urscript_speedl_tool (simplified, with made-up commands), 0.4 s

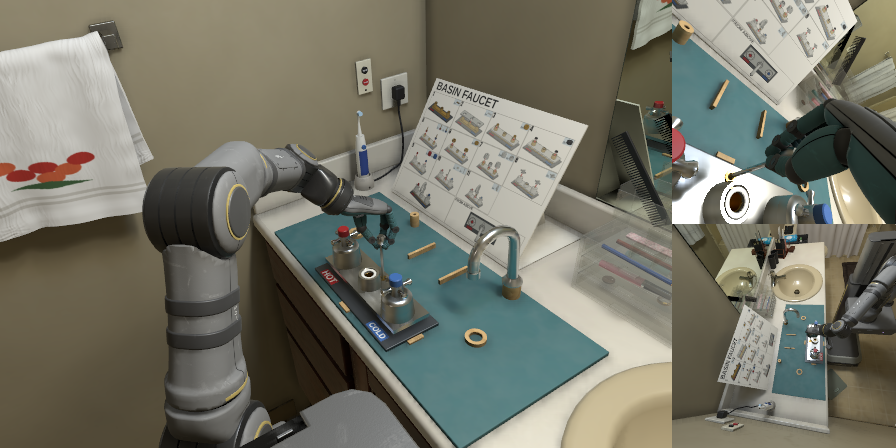R 23 511 717, 15 99 -9, 98 -13 17, 0, tips 14 34 104, 20 42 105, 6 46 105. Base. Camera 630, -6 54 84, 99 11 0

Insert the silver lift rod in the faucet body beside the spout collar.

speedl(in_tool([0.002, 0.000, 0.011, 0.00, 0.00, 0.00]), a=5)
rq_move(255)
set_thumb([0.000, 0.000, 0.000])
set_index([0.000, 0.000, 0.000])
set_middle([0.000, 0.000, 0.000])
set_base([0.000, 0.000, 0.000])
